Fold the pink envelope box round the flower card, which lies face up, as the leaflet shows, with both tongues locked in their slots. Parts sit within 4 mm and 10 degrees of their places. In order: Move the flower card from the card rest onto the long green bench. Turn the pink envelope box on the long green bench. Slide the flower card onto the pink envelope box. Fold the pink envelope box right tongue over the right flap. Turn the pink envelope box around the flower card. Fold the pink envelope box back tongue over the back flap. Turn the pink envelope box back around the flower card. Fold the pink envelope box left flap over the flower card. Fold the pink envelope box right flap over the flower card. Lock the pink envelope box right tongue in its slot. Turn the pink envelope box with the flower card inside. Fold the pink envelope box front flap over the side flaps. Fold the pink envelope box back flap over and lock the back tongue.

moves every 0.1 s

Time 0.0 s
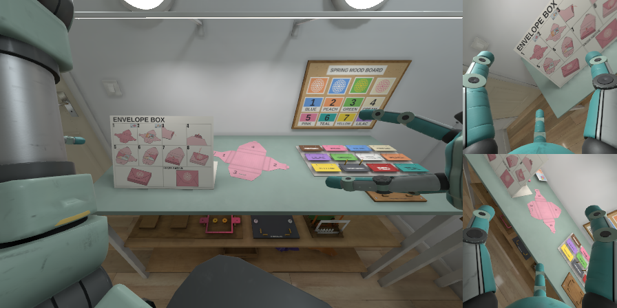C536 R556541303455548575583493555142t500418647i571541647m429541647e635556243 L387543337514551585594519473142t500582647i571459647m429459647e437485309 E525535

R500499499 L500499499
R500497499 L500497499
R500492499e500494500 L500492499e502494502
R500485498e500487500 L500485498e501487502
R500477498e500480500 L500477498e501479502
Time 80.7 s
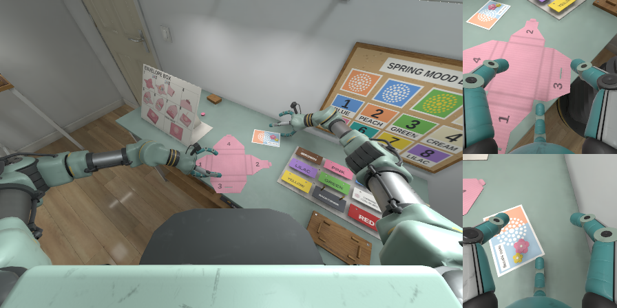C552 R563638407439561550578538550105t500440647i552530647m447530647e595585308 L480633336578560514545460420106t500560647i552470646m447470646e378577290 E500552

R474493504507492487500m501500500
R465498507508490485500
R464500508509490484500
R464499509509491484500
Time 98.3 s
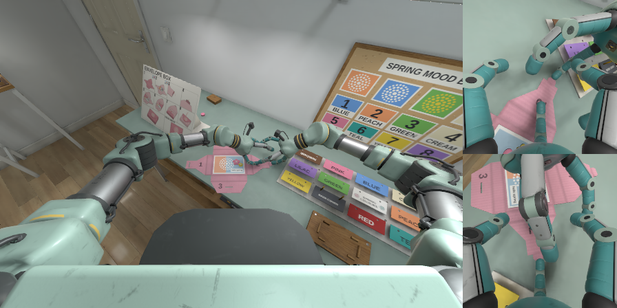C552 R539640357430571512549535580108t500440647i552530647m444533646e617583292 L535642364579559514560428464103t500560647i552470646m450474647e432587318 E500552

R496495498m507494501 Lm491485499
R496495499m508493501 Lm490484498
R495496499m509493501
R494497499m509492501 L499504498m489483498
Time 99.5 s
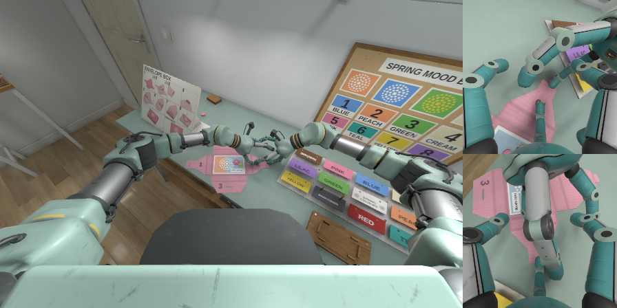C552 R534640357429570512549536580104t500440647i552530647m449529647e616584293 L535641364580559514559428464104t500560647i552470646m449472647e432587318 E500552

R496503500 Lm486480496
R498502499 L498503498
R498500499m499501500 L498501498
R499495499 L498498498m485480495
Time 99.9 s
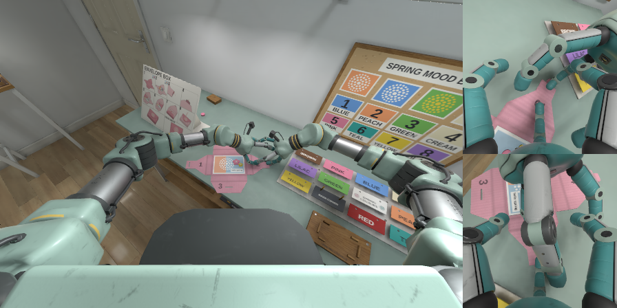C552 R533641357429570512549536580104t500440647i552530647m448529647e615584293 L535641364580559514559428464105t500560647i552470646m448469647e432587318 E500552

R498489499 L497496498
R499484499 L494492498
R501483499 L490489497m488486496
R507485499 L484488498m492489496
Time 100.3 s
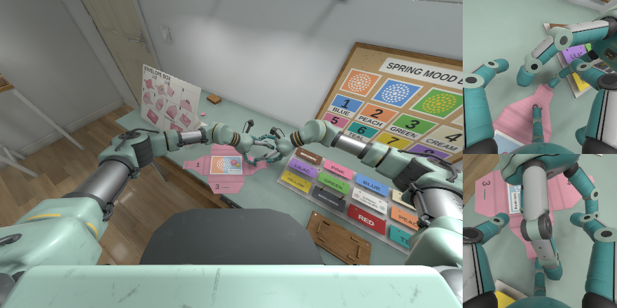C552 R534636356430570512549535580104t500440647i552530647m448530647e616582293 L533637364580559514559428464115t500560647i552470646m439456644e430584318 E500552

R513489499 L479488498m496496498
R519492498 L474489498501501500500m502505501
R522496499 L472491498m509514503
R516498499 L479494498m510514503
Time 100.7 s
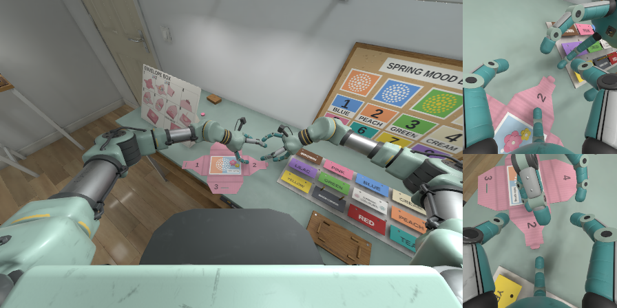C552 R541634356429570512549536580104t500440647i552530647m448530647e620580290 L524634364580559514559429463111t500560647i552470646m442462645e421582317 E500552

Lm508510502
Lm504505501
hold
hold
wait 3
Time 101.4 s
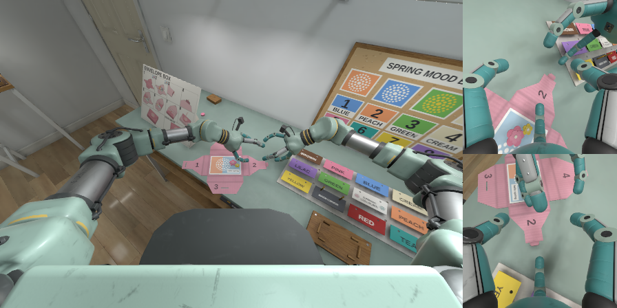C552 R542634356429570512549536580104t500440647i552530647m448530647e620580290 L523634363580559514559429463106t500560647i552470646m447469646e419582317 E500552

R498497498
hold
hold
hold
R495504498 L507504497
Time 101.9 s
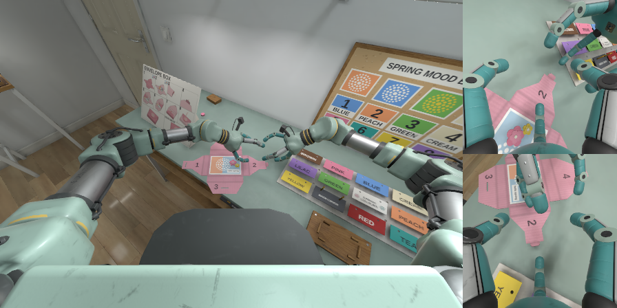C552 R542633356429570512549536580104t500440647i552530647m448530647e620579290 L523634363580559514559429463106t500560647i552470646m447469646e419582317 E500552

R491509497 L515510496
R489513496 L519515496
R490513496500501501500 L517514497500499500500
R491511497 L511512498
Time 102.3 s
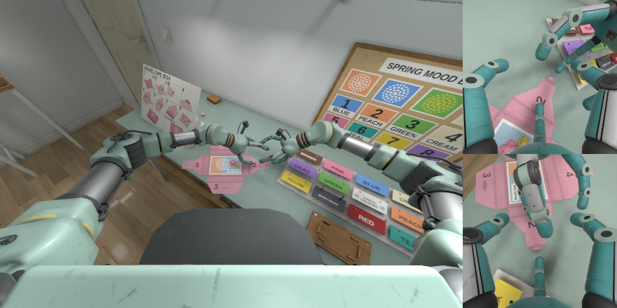C552 R539638355429570512549536579104t500440647i552530647m448530647e619582290 L529639363580559514559429463106t500560647i552470646m447469646e425585317 E500552

R492508498 L506509497
R493504499 L501509498
R494501499 L500509498
R495499499 L500508498
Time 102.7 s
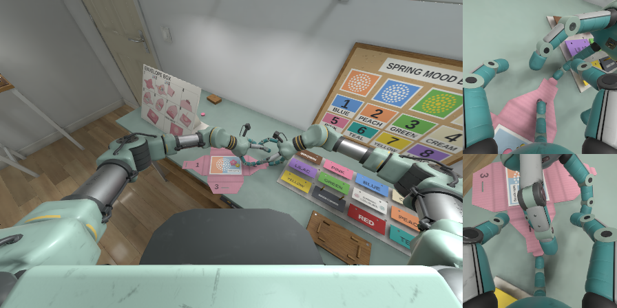C552 R537640355429569513549536579104t500440647i552530647m448530647e617584291 L531642363580559514560429463101t500560647i552470646m451476646e428587317 E500552

R495498499 Lm495492501
R495497500 Lm493491501
R496496500 Lm492489501
R497496500 Lm491487500
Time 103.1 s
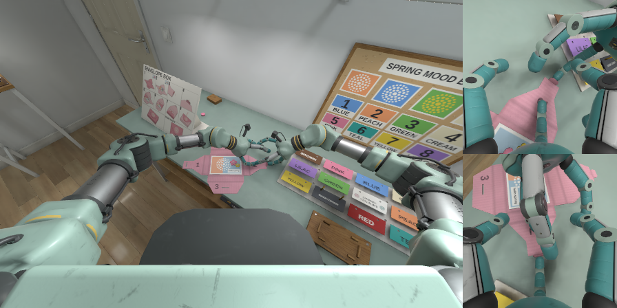C552 R535640356429569513549536579105t500440647i552530647m447530647e617584292 L531643363579560514560429464100t500561647i552470646m452477647e428587317 E500552

R498496499 Lm490486500
R498496499 Lm489485499
R498496499 L501504498501500499500m488484499
R498497499 Lm488483499
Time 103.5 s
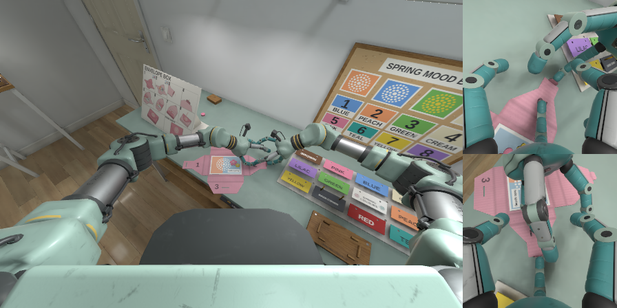C552 R534639356429569513549536579105t500440647i552530647m447530647e617584292 L531642363579560514560429464101t500561647i552470646m452476647e428587317 E500552

R497498499 Lm487481498
R495498499 Lm487481498
R495498500 Lm486480497
R496499500 Lm485479497
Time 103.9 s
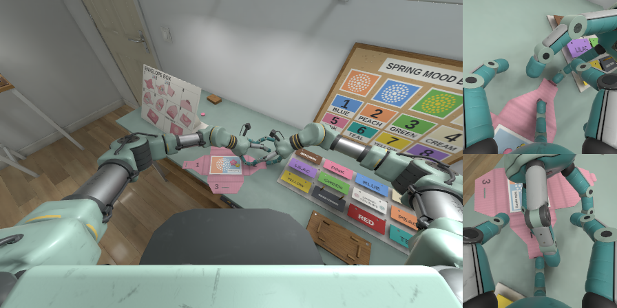C552 R533638356429569513549536579105t500440647i552530647m447530647e616584293 L531642363579559513560428464102t500560647i552470646m451475647e428587317 E500552

Lm485478496
R499499499 Lm484478496
Rm501500499 Lm484477496
Lm483477495
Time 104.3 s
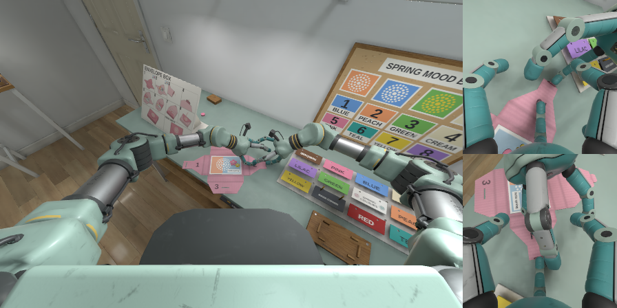C552 R533638356429569513549536579105t500440647i552530647m447530647e616584293 L531642363580559513560428464102t500560647i552470646m450474647e428587317 E500552

Lm483476495
Lm482476495
R500499500 Lm482475495
Lm481475494
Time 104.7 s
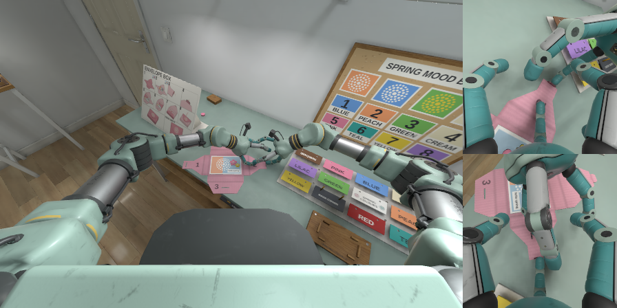C552 R533638356429569513549536579104t500440647i552530647m448530646e616584293 L531642363580559513559428464103t500560647i552470646m450473647e428587317 E500552

Lm481474494
R500499500
Lm480474493
Lm480474493
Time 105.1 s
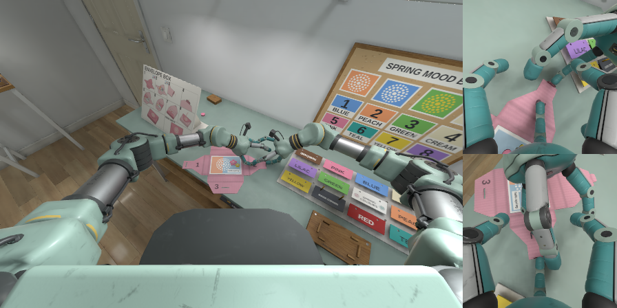C552 R533638356429569513549536579104t500440647i552530647m448530646e616584293 L531641364580559513559428464103t500560647i552470646m450472647e428587317 E500552

Lm479473493
Lm479473492
R498500500
R496501500 L498508497m478473492
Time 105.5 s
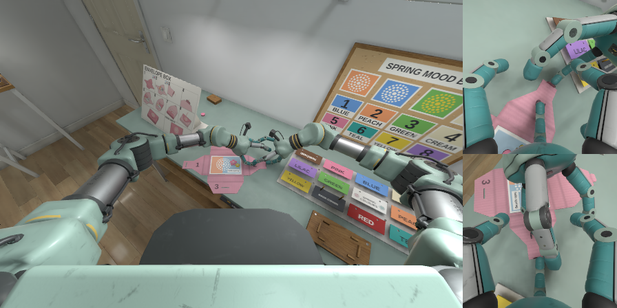C552 R533638356429569513549536579104t500440647i552530647m448530646e616584293 L531641364580559514559428464104t500560647i552470646m449471647e428587317 E500552

R494502500 L498507497m478472491
R494503499
R494504499m500500501 L497507497
R495504499m499500501 L497507497m478473491
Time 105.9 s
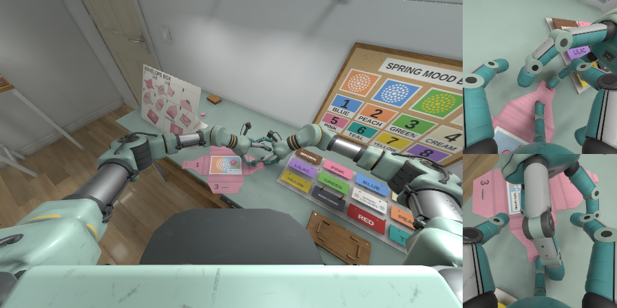C552 R531640356429569513549536579104t500440647i552530647m448530647e615585294 L532641363580559514559428464105t500560647i552470646m449469647e428587317 E500552

R496503499 L497505497
L496503497m477474491
R498498499 L496501498m477475491
R498493499 L495498498m477477491
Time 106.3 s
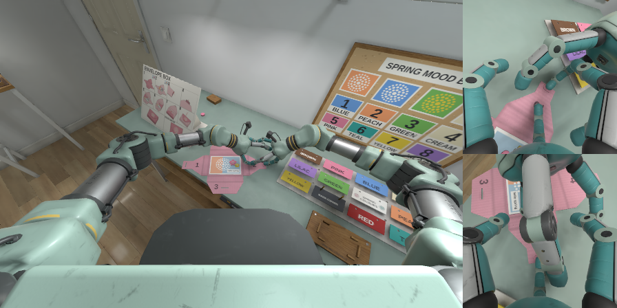C552 R530640356429569513549536579104t500440647i552530647m448530647e614585294 L532639363580558514559428464108t500560647i552470646m446465647e427586318 E500552

R498488499 L494496497m479479491
R499484499 L492493497m482482491
R503484499 L488491497m486485492
R510486499 L482490498m491488494
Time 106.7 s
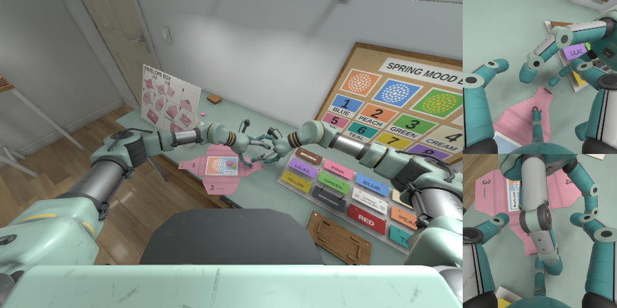C552 R531635355429569513549536579104t500440647i552530647m448530647e616583293 L529637363580559514559428464120t500560647i552470646m433452642e425584318 E500552

R517491499 L476491498m497496498
R522495499 L471492498m503503502
R519497499 L475493498m512513505
R511498498 L485495498m515518506
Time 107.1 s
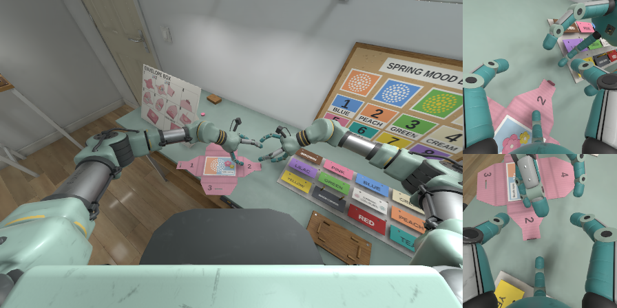C552 R539634355429569513549536579105t500440647i552530647m447530647e619581290 L520634363580559514560429463116t500561647i552470646m438456644e417582316 E500552

Lm512516504
R500499499 Lm507510502
hold
hold
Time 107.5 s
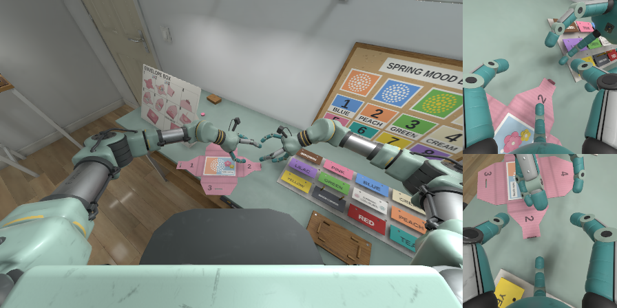C552 R539634355429569513549536579105t500440647i552530647m447530647e620581290 L519634363580559514559428463106t500560647i552470646m447469646e416582315 E500552

L480498488505504501500
R496499500 L460498477510507502500
R481499507501500501500 L446499471513510503500e449493478
R465499515501500503500 L445498469514510503500
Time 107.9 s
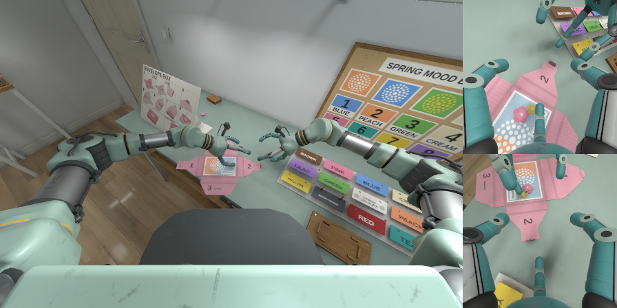C552 R535634357428568513549536579105t500440647i552530647m447530647e618581291 L505634355579559514557436450106t500560647i552470646m447469647e404580311 E500552

R454499520501499504500 L446498470514511503500
R452500522501500504500 L447499469513511503500
R452500522501500504500 L448499469513511503500
R452499521501500504500 L448498469513510503500
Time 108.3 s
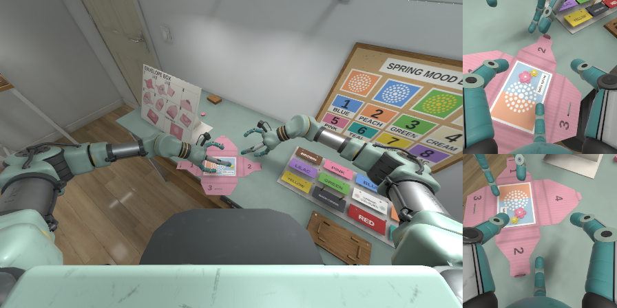C552 R518634366424564513546538580105t500440647i552530647m447530647e606586301 L486634344579560515552448432106t500560647i552470646m447469647e386578299 E500552

R453499521501500504500 L447498469513510503500
R455500519501500504500 L451499471512510503500
R469507512 L468505482508507502500
R485512503 L487512493
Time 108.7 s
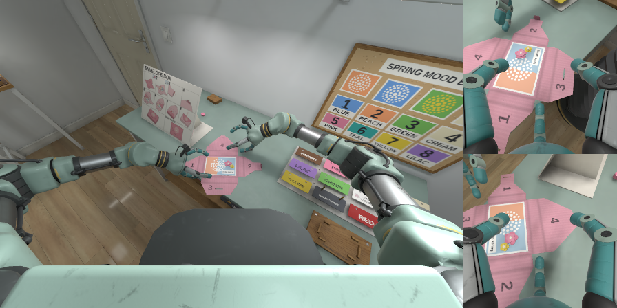C552 R504636372422561513544540580105t500440647i552530647m447530647e593589308 L471636336578560514546460421106t500560647i552470646m447469647e374576285 E500552

R497515498 L501514500501501500500
R499511497 L505512502
R498507495 L506507502
R497502494 L505503503
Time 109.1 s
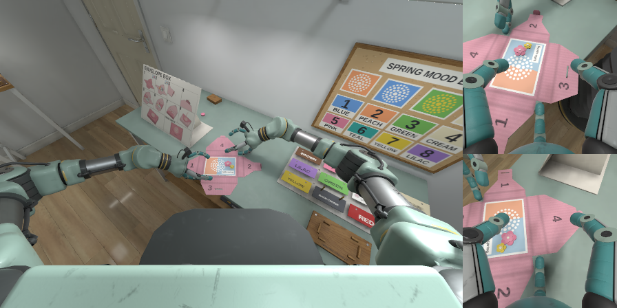C552 R502640371422561513544540580104t500440647i552530647m448530647e590592308 L471640337579560514545460420105t500560647i552470646m448470647e374579285 E500552

R497500494 L504500502
R497499496m499500499 L504499502
L503499501
R499499498500500501500m499501499
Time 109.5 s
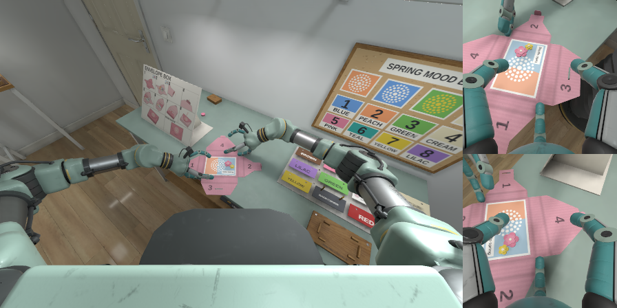C552 R501640370422561513544540580104t500440647i552530647m449530646e590592308 L472640338578560514545460420104t500560647i552470646m448471647e376580286 E500552

Rm498501500
Lm499498500
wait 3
L502499499m498498500
L503500500
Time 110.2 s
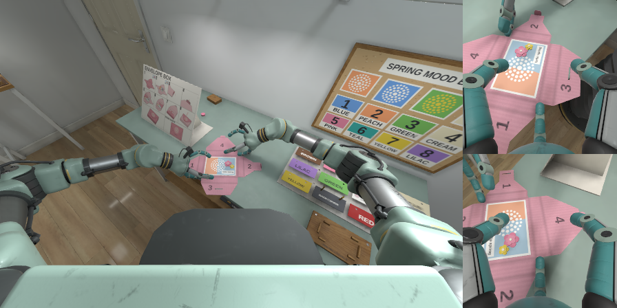C552 R501640370422561513544540580104t500440647i552530647m449530647e591592307 L472640338578560514545460420105t500560647i552470646m448470647e376580286 E500552

Rm497501500
hold
Lm498497500
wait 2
R501499499 L502499499m497497500
R503499499m496501500 L503499500
R505499498 L504499501m497496500
